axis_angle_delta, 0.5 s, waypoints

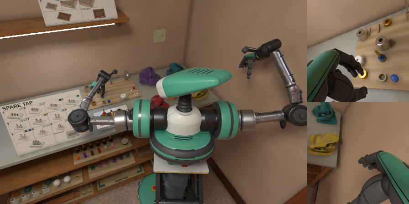R 331 -371 388, 0 0 -100, 100 0 0, 96, tips 15 -12 123, 21 106 124, 4 106 125, -13 107 122, -28 104 102. L 429 533 137, 1 2 -100, -60 -80 -3, 28, tips 15 -25 124, 24 -68 126, 6 -69 125, -10 -40 66, -22 -39 59. Base. Camera -566 134 920, 75 2 -66, 2 -100 0

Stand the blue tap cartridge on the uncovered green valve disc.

right position: 0.0 0.0 0.0; thumb: 0.0 0.0 0.0
left position: 10.1 3.4 -4.0; rotation: -0.05 0.02 1.00 26.5; gripper: 2.8; thumb: 0.0 0.0 0.0; middle: 0.0 0.0 0.0; ring: 0.0 0.0 0.0; little: 0.0 0.0 0.0
base: 0.0 0.0 0.0
